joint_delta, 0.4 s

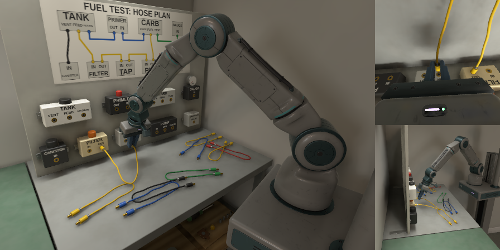R joints -20 44 -12 93 -2 21 25, 692 98 83, 39 -7 -92, 18 98 0, 12. Torso joints 599. Camera 2 610 509, 57 -73 -37, -78 -63 4

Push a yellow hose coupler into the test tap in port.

R509511505478501511495488
